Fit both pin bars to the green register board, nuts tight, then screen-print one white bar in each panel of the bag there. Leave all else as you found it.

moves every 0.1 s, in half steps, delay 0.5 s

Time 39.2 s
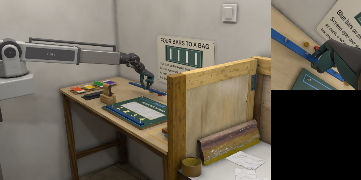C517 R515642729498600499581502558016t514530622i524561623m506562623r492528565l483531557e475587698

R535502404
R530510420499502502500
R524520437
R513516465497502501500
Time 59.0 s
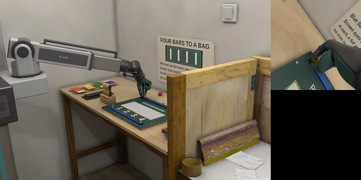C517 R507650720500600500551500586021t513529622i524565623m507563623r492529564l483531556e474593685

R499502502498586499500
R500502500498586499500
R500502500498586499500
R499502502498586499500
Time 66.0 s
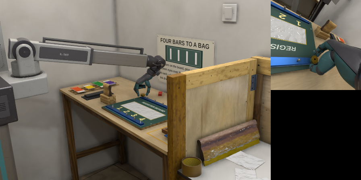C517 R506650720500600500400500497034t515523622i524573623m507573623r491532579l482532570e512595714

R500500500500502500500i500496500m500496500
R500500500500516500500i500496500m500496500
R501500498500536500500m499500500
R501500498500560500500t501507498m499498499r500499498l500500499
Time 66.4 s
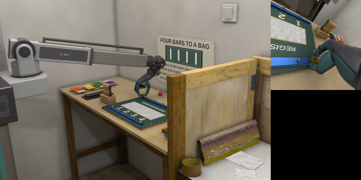C517 R506650720500600500400500497028t515526622i524569623m507569622r491532579l482532570e512595714

R501500498500578500500t501514497i499495499m499495498r500499496l501499497
R500500500500584500500t502519495i499492498m500492497l501499496
R500500500501588498500t502519494i498491497m500491496r500499496l502499496
R500500500501588498500m500490496r500499496l502499496
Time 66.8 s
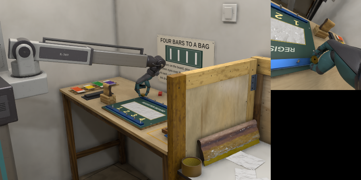C517 R506650720500600500400500505025t515524622i524565623m507565623r491532579l482532570e512595712

R500500500501588498500t503520493i498490497m499488496r500499496l501500496
R502500501501588498500r500499496l501499496
R500500500501588498500r500499496l501499496
R500500500501586498500m500489496r500499496l500500497
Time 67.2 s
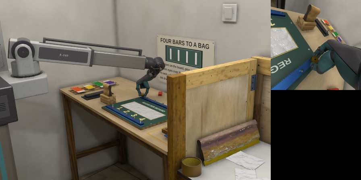C517 R506650720500600499418500558021t515528621i524563623m506565622r492531576l483531567e510594700

R502500501501586498500
R502500501500586500500t502519494r500499496l500501499
R500500500500588500500r500499496l500501498
R500502500499588497500
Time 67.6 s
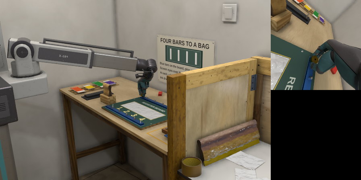C517 R506650720500600499470500595021t515528621i523563622m505564623r492529572l484530562e498594688

R500502500499588497500
R500500500498588499500r500501497
R500502500498588499500
R500502500498588499500
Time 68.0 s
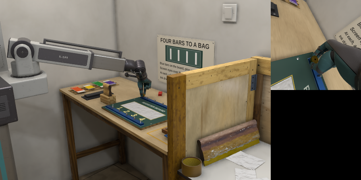C517 R506650720499600500541500591021t515528621i523563622m506564623r492528567l483531558e477593685

R500500500498588499500
R501502498498588499500
R501502498498586499500
R501500498497588501500
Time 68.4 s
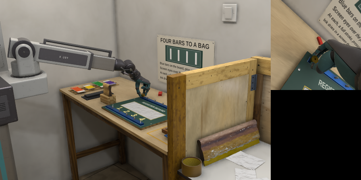C517 R506650720499600500588500548021t515529621i524564622m506565623r492528565l483531557e463593693

R501500498497590501500
R501500498497590501500
R500500500497588501500
R500500500497588501500
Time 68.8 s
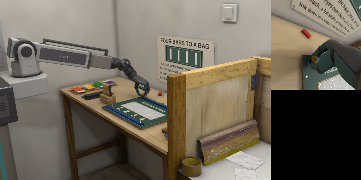C517 R506650720500600501600500494021t515529621i524564623m506565623r492529565l483531557e459593703

R500500500499588502500
R500500500499588502500
R500500500499588502500t500518494m500487495r500500498
R500500500499586502500
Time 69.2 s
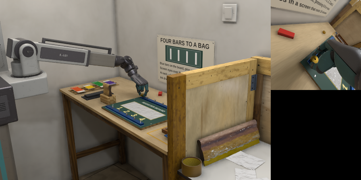C517 R507650720501600501576500435021t515529622i524564623m506565623r492529565l483531557e463593718

R498500499501588503500
R498500499502586501500
R500500500500584500500
R500500500499570502500
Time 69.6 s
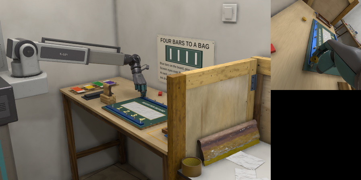C517 R507650720501600500521500402021t515529622i524564623m506565623r492529565l483531557e476594730

R500500500501550503500
R500500500502526501500
R499500502500510500500
hold
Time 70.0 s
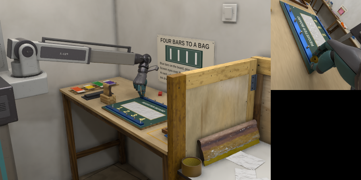C517 R507650720501600500452500412021t515528622i524564623m507565623r492528564l483531556e496594732

hold
R500500500500496500500t500515495i499493498m499491496
Rt500505499i500498500m500497499r500500499
Rt500499500i500501500m500501500r500500501
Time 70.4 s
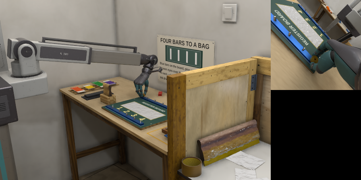C517 R507650720500600500432500427021t515528622i524563622m507565623r492528564l483531556e502595730

R500500500500494500500r499500500
R500500500500478500500t500499500i500501500m500501500r500500499
R500500500501458498500i500501500m500501500r500500499
R500500500501434498500t499498500i500503500m500503500
